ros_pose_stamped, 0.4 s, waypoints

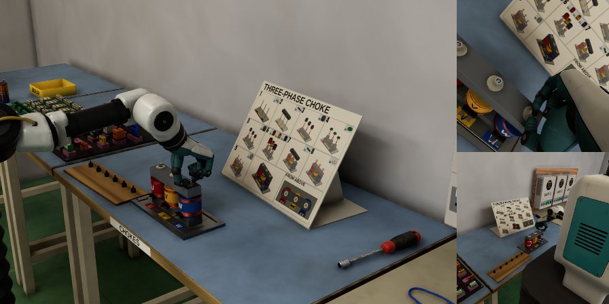R 475 -472 101, -1 -1 -100, 99 16 -1, 3, tips 18 33 106, 18 60 107, 7 43 70, -10 42 61, -21 40 54. Base. Camera -216 -1544 663, 56 75 -35, 80 -60 -1
pose: {position: {x: 0.4748, y: -0.4722, z: 0.1006}, orientation: {x: -0.648, y: -0.761, z: 0.007, w: 0.002}}
gripper: {position: 0.0034}
thumb: {thumb_x: 0.0176, thumb_y: 0.0333, thumb_z: 0.1061}
index: {index_x: 0.0181, index_y: 0.0603, index_z: 0.1074}
middle: {middle_x: 0.0066, middle_y: 0.0432, middle_z: 0.0698}
ring: {ring_x: -0.0095, ring_y: 0.0416, ring_z: 0.0608}
little: {little_x: -0.0214, little_y: 0.0397, little_z: 0.0543}
base: {forward: 0.0000, left: 0.0000, turn_left: 0.000}

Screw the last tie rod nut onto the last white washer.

pose: {position: {x: 0.4778, y: -0.4711, z: 0.1004}, orientation: {x: -0.463, y: -0.886, z: 0.000, w: 0.002}}
gripper: {position: 0.0042}
thumb: {thumb_x: 0.0176, thumb_y: 0.0343, thumb_z: 0.1061}
index: {index_x: 0.0186, index_y: 0.0605, index_z: 0.1077}
middle: {middle_x: 0.0066, middle_y: 0.0433, middle_z: 0.0706}
ring: {ring_x: -0.0095, ring_y: 0.0404, ring_z: 0.0636}
little: {little_x: -0.0215, little_y: 0.0398, little_z: 0.0559}
base: {forward: 0.0001, left: -0.0002, turn_left: -0.001}
